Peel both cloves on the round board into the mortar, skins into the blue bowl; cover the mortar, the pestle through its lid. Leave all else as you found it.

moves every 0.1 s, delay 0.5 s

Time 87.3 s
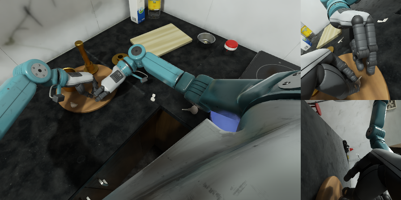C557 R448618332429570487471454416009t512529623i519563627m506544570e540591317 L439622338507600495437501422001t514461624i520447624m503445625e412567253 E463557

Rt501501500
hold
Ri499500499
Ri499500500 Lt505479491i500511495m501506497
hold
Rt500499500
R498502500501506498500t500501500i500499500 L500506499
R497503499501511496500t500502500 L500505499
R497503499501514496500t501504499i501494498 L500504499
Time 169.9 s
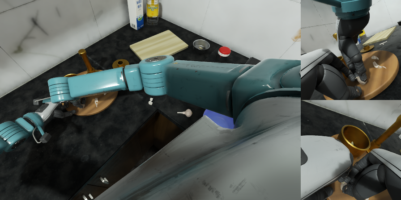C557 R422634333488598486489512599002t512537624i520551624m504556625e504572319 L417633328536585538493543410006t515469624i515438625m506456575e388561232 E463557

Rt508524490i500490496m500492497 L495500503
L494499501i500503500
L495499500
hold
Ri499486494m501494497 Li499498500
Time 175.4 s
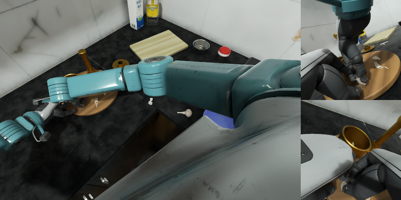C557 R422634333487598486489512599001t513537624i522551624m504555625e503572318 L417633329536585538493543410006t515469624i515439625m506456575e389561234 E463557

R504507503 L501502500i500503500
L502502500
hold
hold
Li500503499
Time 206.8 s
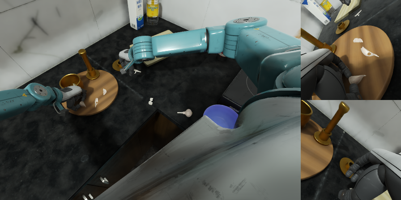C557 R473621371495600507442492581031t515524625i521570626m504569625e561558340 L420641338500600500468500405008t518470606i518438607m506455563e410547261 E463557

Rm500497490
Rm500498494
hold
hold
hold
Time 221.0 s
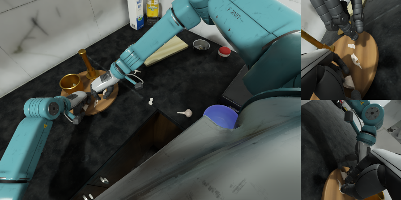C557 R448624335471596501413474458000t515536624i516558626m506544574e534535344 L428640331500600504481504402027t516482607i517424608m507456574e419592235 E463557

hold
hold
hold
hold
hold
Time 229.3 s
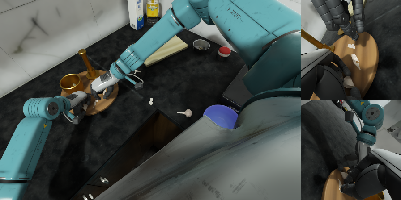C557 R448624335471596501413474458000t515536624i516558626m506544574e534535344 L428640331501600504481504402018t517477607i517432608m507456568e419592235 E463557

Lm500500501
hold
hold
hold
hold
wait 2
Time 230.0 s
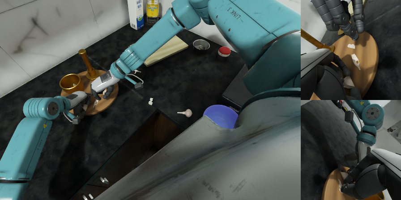C557 R448624335471596501413474458000t515536624i516558626m506544574e534535344 L428640331501600504481504402018t517477607i517432608m507456569e419592235 E463557

Lt499499499i501504499
Li500501500
Lt500501500i500499500
Lt500502500
Li500498500
Lt500502501
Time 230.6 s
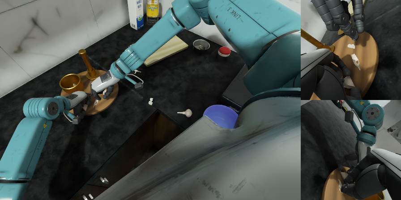C557 R448624335471596501413474458000t515536624i516558626m506544574e534535344 L428640331501600504481504402018t517477607i517432608m507456569e419592235 E463557

Lt500497500i500504499m500500505
Lt500495500i500506499
hold
Lt501496500i501505500
Li501505500
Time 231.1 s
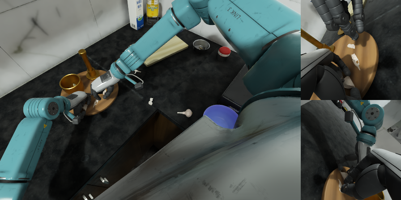C557 R448624335471596501413474458000t515536624i516558626m506544574e534535344 L428641331501600504481504402020t517478606i517430608m507456569e419592235 E463557

Lt500501499i500501499
Lt500497498i501504497m500500498
Lt500493498i501507496m500500497
Lt500493498i501508496m500500497
Lt500492498i501510496m500500497
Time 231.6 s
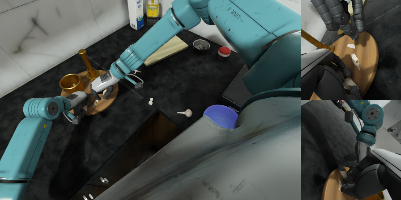C557 R448624335471596501413474458000t515536624i516558626m506544574e534535344 L428641331501600504481504402012t517474607i518436608m507456574e419592235 E463557

Lt500492497i502511495m500500497
Lm500500497
Lm500500497
hold
Lm500500497
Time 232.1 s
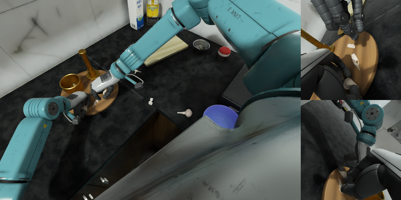C557 R448624335471596501413474458000t515536624i516558626m506544574e534535344 L428641331501600504481504402011t518472606i518436608m507456571e419592235 E463557

hold
hold
Lm500499498
L500501499t499494498i502510495
L501500495t499496498i502509496
L502500490
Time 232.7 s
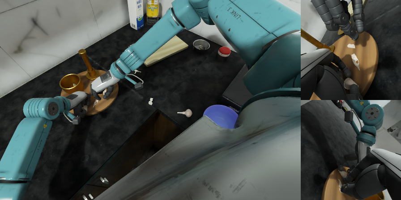C557 R448624335471596501413474458000t515536624i516558626m506544574e534535344 L428641331501600504481504402011t518472606i517436608m507456566e419592235 E463557

L502501488t499497498i501508496
L501501490
Lt499498499
hold
Li502507496
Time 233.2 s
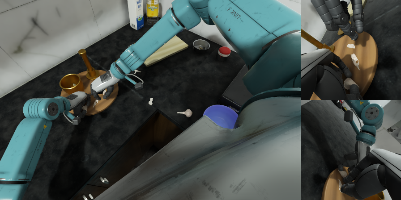C557 R448624335471596501413474458000t515536624i516558626m506544574e534535344 L428640330501600504481504402011t518472606i518436609m507455563e419592234 E463557

hold
hold
hold
Lt499499500i500504499
Lt500499500i499500500
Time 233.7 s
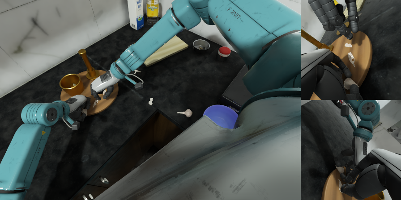C557 R448624335471596501413474458000t515536624i516558626m506544574e534535344 L429641327501600504481504402011t518472606i517436609m507455563e418594230 E463557

Lt500501500i500499500
Lt500502500i500498500
Lt500503500i500497500
hold
hold
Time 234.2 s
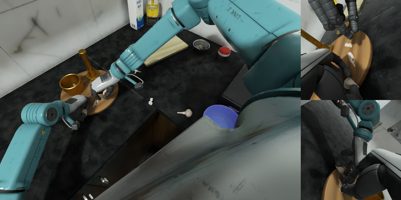C557 R448624335471596501413474458000t515536624i516558626m506544574e534535344 L429641327501600504481504402012t518472607i518436608m507455563e418594230 E463557

L500500500i500498500
hold
hold
L500497500i500501500
L500491500i500501500
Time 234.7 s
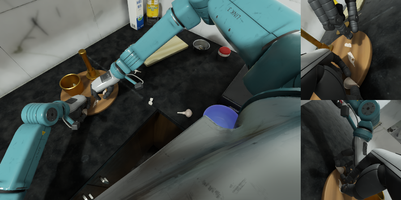C557 R448624335471596501413474458000t515536624i516558626m506544574e534535344 L429641327501600504481504402016t518475607i518433608m507455563e418594230 E463557

L500487500502496501500t499499500i499501500m499501511e510507496
L501490499506490501500e532519490
L499496497509485501500t500498499i500502499e545525485
L497499497507488501500t501495498i501505498m500500501e534517488
L497500498503494500500t500498499i500502499m500500501
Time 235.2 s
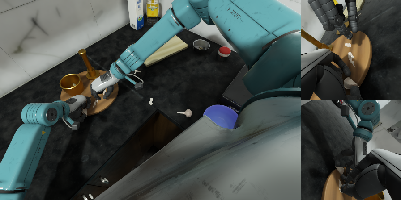C557 R448624335471596501413474458000t515536624i516558626m506544574e534535344 L429640327501600504481504402017t518475607i518432608m507455563e418594230 E463557

L499500500t500500501i500499500
Lt500502501
Li500499501
hold
R501500501 L500499500t500498500i500502500
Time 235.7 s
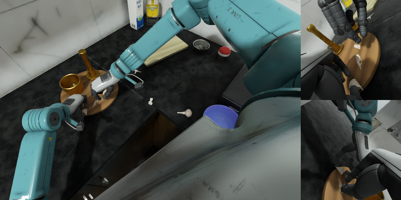C557 R448624335471596501413474458000t515536624i516558626m506544574e534535344 L428636326499599514497513401011t517472606i518435607m506456573e432601225 E463557

R507499506 L500493500t500495498i500504498m500500499
R515498513 L500486500t500498500i500502500m501500500
R524497520 L500482501t501495498i501505498m500500499
R529497525e523495502 L500483500t500501501i500500501m500500501
R531497527e525499502 L499489500
R531497526e526500501
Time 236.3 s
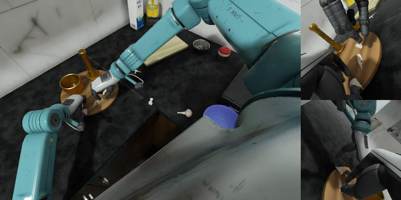C557 R448624335471596501413474458000t515536624i516558626m506544574e534535344 L428636326499599514498514401013t517473606i518434608m506456574e432602225 E463557

R527497522e522500500
R520497517e518500499 L500500500
R511499510
hold
hold
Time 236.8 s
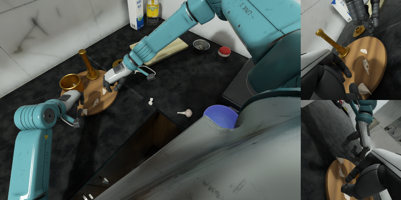C557 R462622347471596502413474458000t515536624i516558626m506544574e547533345 L428629326499599514498514401009t518470606i518436608m506457574e431601226 E463557

hold
hold
hold
hold
L502499501501501500500
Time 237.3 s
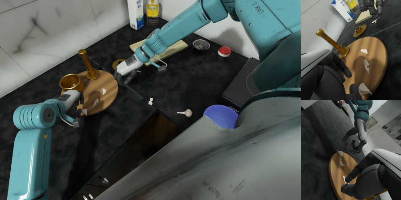C557 R469621353471596502413474458000t515536624i516558626m506544574e551533345 L428629326499599514498514401009t517471606i518436608m506457574e431601226 E463557

L506497504503504500500
L512494507506507499500
L518490511510510498500
L525485513514512497500
L530480515518514497500e498501496
L534475515521515496500e495501495
L535470513524514495500e494501494
L535466511526512493500e495501494
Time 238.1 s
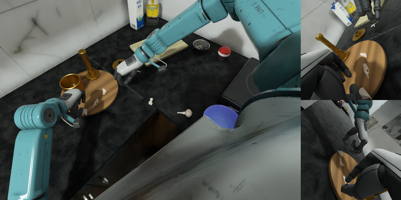C557 R469621353471596502413474458000t515536624i516558626m506544574e551533345 L430628328500598518493518402009t517471606i518436608m506457574e431601226 E463557

L532462508527508491500e494500493
L525460506527504490500e494500493
L517462503526499489500e494501493
L507466501523494488500e493501492
L496473500519488487500e492500492
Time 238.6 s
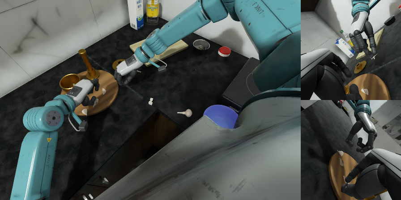C557 R469621353471596502413474458000t515536624i516558626m506544574e551533345 L447616336514587547473549417009t517471606i518436608m506457574e430601224 E463557

L485483500513483487500e492499493
L476494500507479487500e493499494
L468506501500476488500e493499497
L465515501494474490500e496499499
L463526499488474492500e497499501
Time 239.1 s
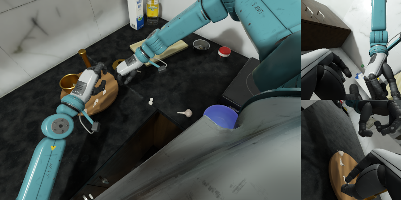C557 R469621353471596502413474458000t515536624i516558626m506544574e551533345 L458595340528553580482585450009t517471606i518436608m506457574e428602221 E463557

L466535496483476493500e497498503
L471541492479478495500e498498504
L478543488476481496500e498498505
L484543484475485497500e498498504
L489540481476489498500e498498503
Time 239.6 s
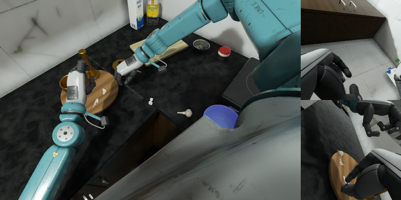C557 R469621353471596502413474458000t515536624i516558626m506544574e551533345 L443595341500544590521588457009t517471606i518436608m506457574e424601219 E463557

L494535480478492499500e499498503
L497529482481495499500e499498503
L499522486484497499500e500499503
L500514490489498499500e500499502
L500507494e500500502
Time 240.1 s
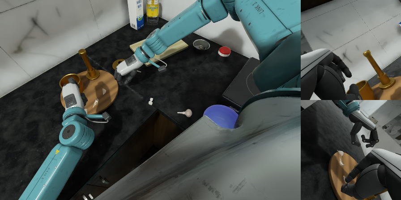C557 R469621353471596502413474458000t515536624i516558626m506544574e551533345 L430615335479572566543567440009t517471606i518436608m506457574e423600220 E463557

L500502498498499500500
hold
hold
hold
L500506500
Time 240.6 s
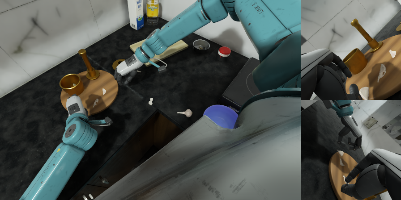C557 R469621353471596502413474458000t515536624i516558626m506544574e551533345 L428630325476589538550545426009t517471606i518436608m506457574e423600221 E463557

L499513500
L499516500
L499515500
L500510500
hold
